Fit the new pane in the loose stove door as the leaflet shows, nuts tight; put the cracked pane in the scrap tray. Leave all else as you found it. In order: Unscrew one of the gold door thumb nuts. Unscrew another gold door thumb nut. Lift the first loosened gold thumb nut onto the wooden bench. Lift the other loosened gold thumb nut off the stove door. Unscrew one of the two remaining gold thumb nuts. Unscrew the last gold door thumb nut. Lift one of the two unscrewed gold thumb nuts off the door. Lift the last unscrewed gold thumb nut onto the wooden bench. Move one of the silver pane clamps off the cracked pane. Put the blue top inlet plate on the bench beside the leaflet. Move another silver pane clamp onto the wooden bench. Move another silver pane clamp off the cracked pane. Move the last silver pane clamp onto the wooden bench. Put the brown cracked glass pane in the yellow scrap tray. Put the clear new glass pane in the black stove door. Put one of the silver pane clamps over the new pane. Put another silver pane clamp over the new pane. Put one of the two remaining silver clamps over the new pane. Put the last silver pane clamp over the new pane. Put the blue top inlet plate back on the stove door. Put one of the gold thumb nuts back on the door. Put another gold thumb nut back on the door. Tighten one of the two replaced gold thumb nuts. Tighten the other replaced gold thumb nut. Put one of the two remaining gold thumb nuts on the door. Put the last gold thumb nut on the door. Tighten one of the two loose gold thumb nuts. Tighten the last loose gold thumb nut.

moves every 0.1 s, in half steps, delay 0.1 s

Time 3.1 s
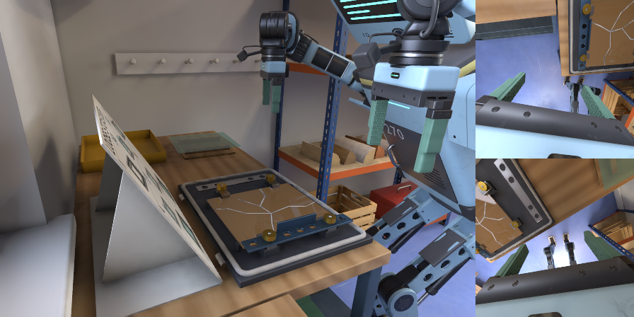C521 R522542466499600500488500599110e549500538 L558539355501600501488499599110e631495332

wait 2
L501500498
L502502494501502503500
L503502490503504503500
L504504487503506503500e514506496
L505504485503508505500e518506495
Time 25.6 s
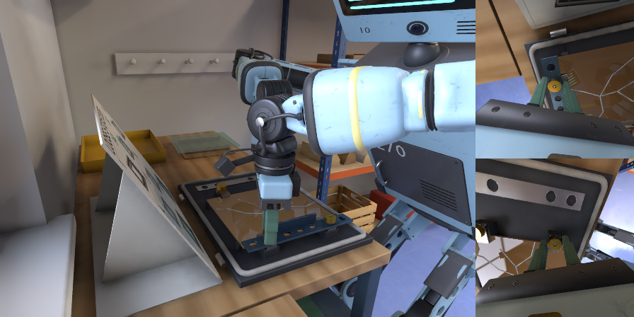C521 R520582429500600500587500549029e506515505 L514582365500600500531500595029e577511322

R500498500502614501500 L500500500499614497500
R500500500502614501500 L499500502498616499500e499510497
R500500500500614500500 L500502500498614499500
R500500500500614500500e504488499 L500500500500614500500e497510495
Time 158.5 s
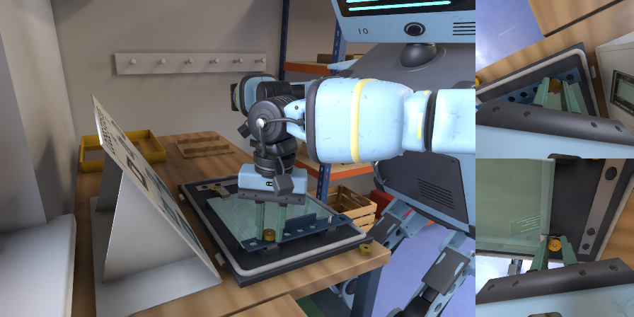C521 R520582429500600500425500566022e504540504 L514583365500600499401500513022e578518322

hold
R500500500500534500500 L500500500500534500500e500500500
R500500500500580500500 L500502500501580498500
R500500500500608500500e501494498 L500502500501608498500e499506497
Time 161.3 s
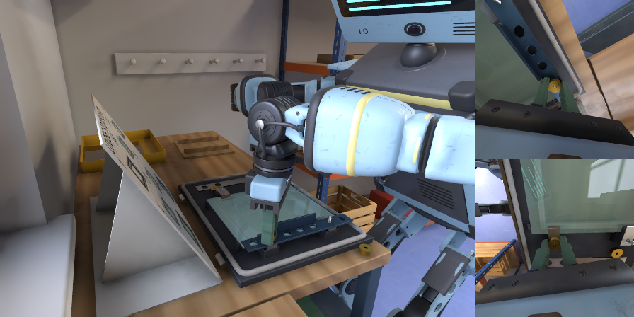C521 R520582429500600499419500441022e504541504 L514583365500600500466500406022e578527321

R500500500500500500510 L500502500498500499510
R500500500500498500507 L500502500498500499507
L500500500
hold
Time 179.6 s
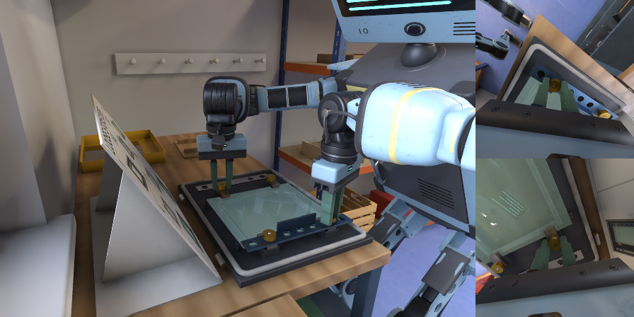C521 R489582414500600500402500479031e503542489 L546582379501600500433500426031e586525313

L500502500
L500500500500500500500
R500500500500494500500e499486504 L500500500500492500500
R500500500500454500500e497472503 L500500500500452500500e504490501
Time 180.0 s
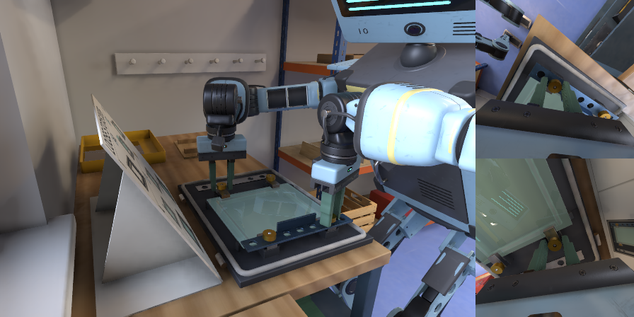C521 R489582414500600500403500478029e503542490 L546582379501600500434500425029e586525313

R500498500500410500500 L500500500499410502500
R500500500500390500500 L500498500501390503500
R500502500501386498500 L500500500501386503500e502488501
R500500500500386500500 L501500498500386500500
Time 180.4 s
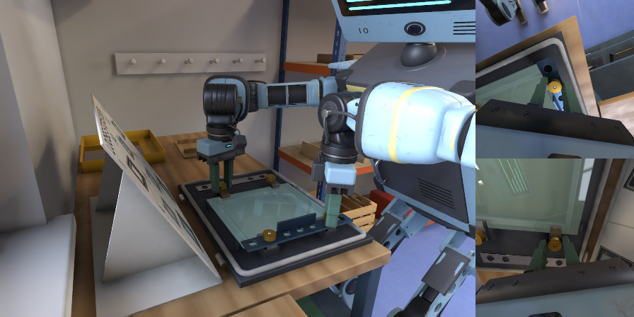C521 R489582414500600500444500417029e503539490 L546582379500600500503500400029e586523313

R500498500498386499500 L500498500500386500500
R500500500500386500500 L500500500502386501500e503492499
R498500499500386500500e499492502 L500500500501386503500
R500500500500386500500 L500500500499386502500
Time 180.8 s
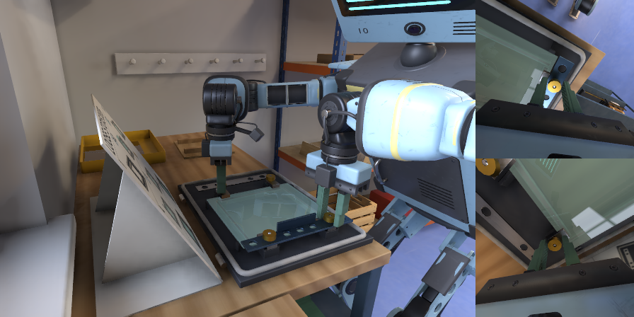C521 R488582414500600500535500407029e503538490 L546582379500600500584500445029e586521313

R500498500500386500500 L500498500500386500500
R500500500500386500500 L500500500500386500500e499492502
R500500500498386499500 L500500500500386500500
R500500500498386499500 L500500500499386502500e502486501
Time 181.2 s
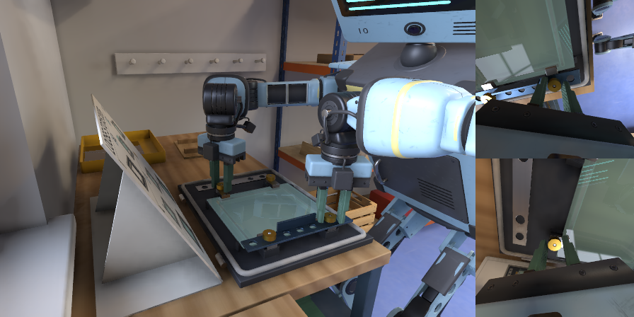C521 R488582414500600500594500465029e502537490 L546582379501600500596500527029e586519314

R500500500500386500500 L500500500499386502500
R500500500500384500500 L500498500502386501500
R500500500500384500500e500490500 L500500500502386501500e502488501
R500500500500386500500 L500500500501386503500
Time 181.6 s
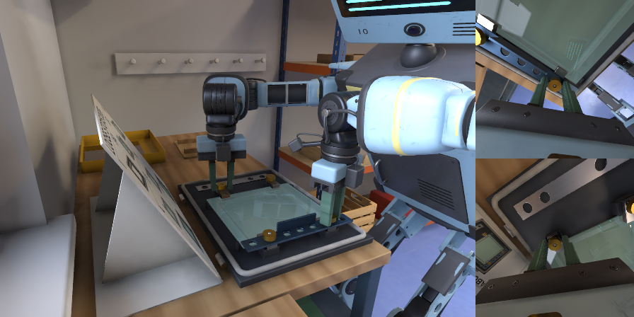C521 R489582414500600500592500539029e502536490 L546582379501600500552500585029e586517314

R500498500500386500500 L500500500499386502500e501482504
R500500500500386500500 L500500500500386500500
R500500500500386500500 L500500500502386501500
R500500500500386500500 L500500500502386501500e501490503
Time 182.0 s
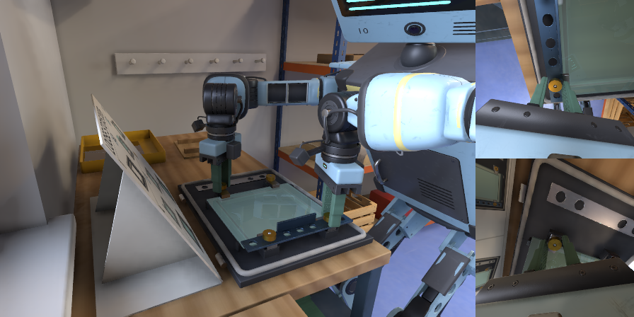C521 R488582414500600500531500595029e502536490 L546582379500600500470500595029e587514315

R500500500500386500500 L500500500500386500500
R500500500500392500471 L500498500499390502471e501484504
R500500500500430500500 L500500500499428502500
R500500500500472500500 L500500500500472500500
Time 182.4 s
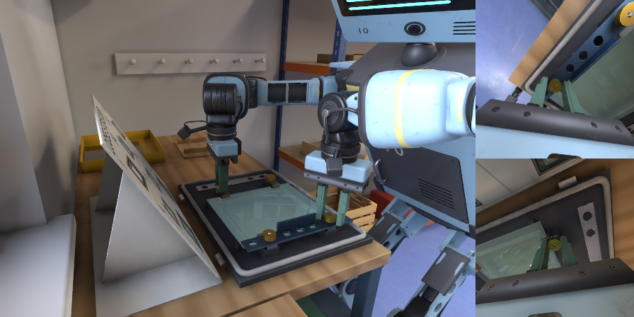C521 R488582414500600500461500592022e502536490 L545582379500600499414500551023e587511315

hold
R500500500500506500500 L502500501500506500500
R500500500500544500500 L502500501500544500500
R500500500500588500500 L503500499501588498500e502512494
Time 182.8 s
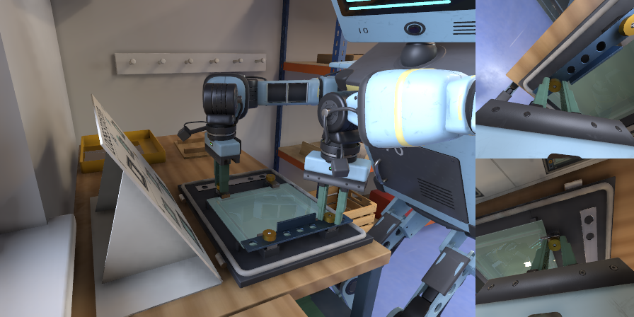C521 R488582414500600500470500596022e502536490 L545582379500600500419500559022e587512315

R500500500500610500500 L503500499501612498500
R500500500500612500500e500498500 L503500499499616497500e499510497
R500500500500614500500 L503500499499616497500
R500500500500614500500 L503500499499616497500
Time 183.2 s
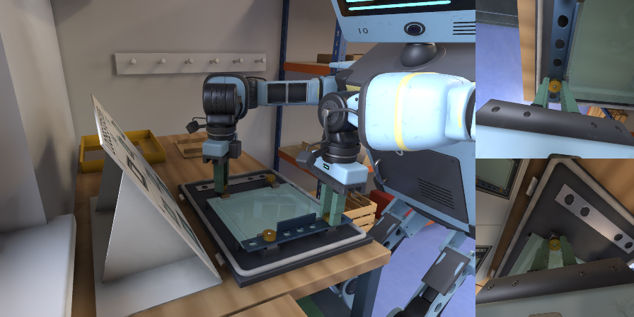C521 R488582414500600500560500580022e502536490 L545582379500600500500500600022e587515314

R500500500500614500500 L503500499499618497500e498510499
R500500500500614500500 L503500499498618499500
R500500500500614500500e500498500 L503500499496616499500
R500500500500614500500 L503500499496616499500
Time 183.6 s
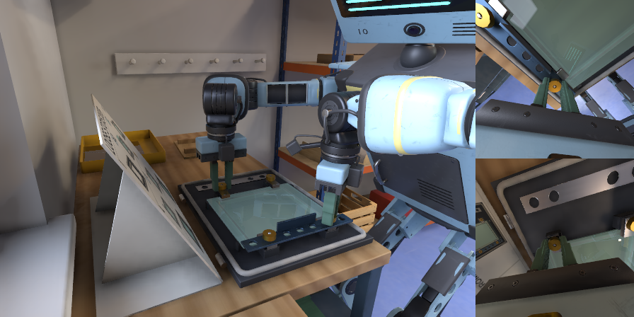C521 R488582414500600500598500519022e502537490 L545582379500600500568500573022e587517314

R500500500500616500500 L503500499498616499500e497510501
R500500500500616500500 L503500499499616497500
R500500500500614500500 L503500499499618497500e497508501
R500500500500614500500 L503500499498618499500
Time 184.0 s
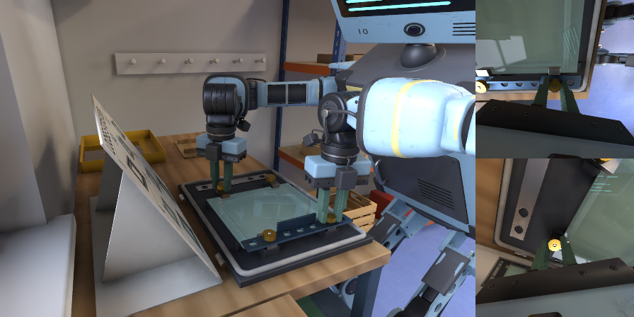C521 R488582414500600500571500430022e503537490 L545582379500600500599500486022e586520314

R500500500500614500500 L503500499498616499500e499506497
R500500500500614500500 L501500498498616499500
R500500500500614500500 L501500498499618497500
R500500500500614500500e500496500 L501500498499616497500e496506499
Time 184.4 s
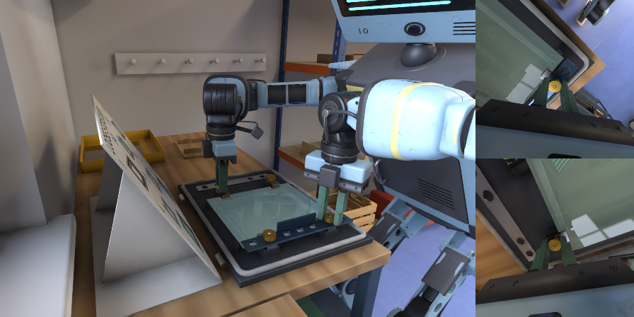C521 R489582414499600500504500400022e503538490 L546582379500600500562500422022e586522313

R500500500500614500500 L501500498498614499500
R500500500500614500500 L501500498498614499500e501504498
R500500500500614500500 L501500498498614499500
R500500500500614500500 L501502498498614499500
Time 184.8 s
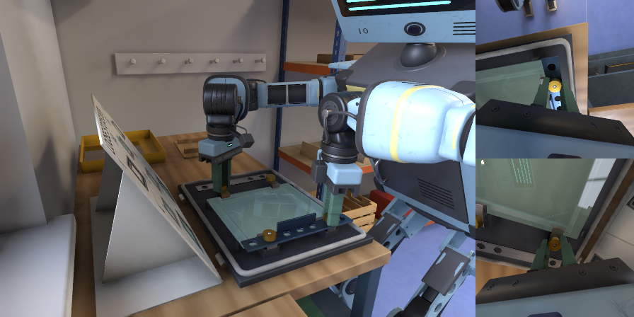C521 R489582414499600500428499431022e503538490 L546582379500600501482501402022e586524313

R500500500500612500500 L501502498496612499500e497502501
R500500500500576500500 L501502498496576499500
R500500500500532500500 L501500498498532499500
hold
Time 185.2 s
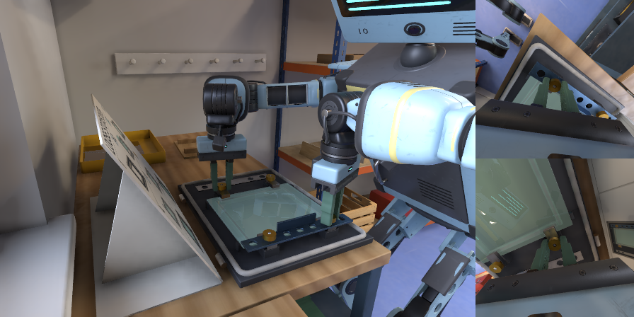C521 R489582414499600500402499480022e503539490 L546582379500600500433500426022e586524313

hold
R500500500500498500510 L500500500498498499510
R500500500500498500507 L500500500498498499507
hold
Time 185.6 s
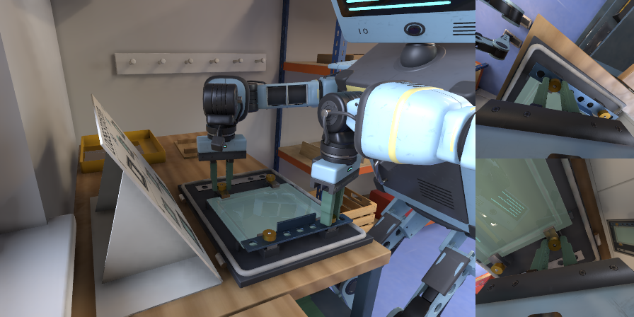C521 R489582414499600500402499480029e503539490 L546582379501600500433500426029e586524313

L500500500
R500500500500498500500 L500500500500496500500
R500500500500462500500 L500500500500462500500
R500500500500416500500 L500500500499418502500
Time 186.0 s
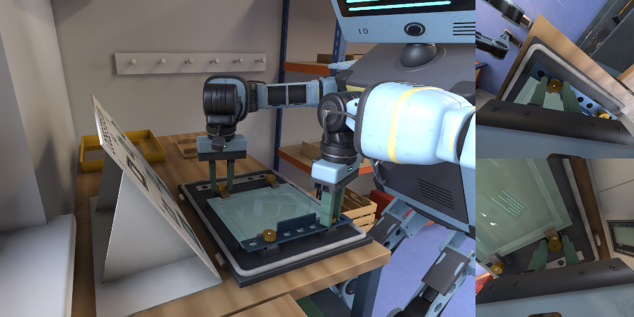C521 R489582414499600500408499460029e503539490 L546582379501600499449500414029e586524313

R500500500500392500500 L500500500501392503500e502490501
R500498500500388500500 L502500501501386503500
R500498500500386500500 L500500500500386500500
R500500500500386500500 L500502500500386500500e500494500
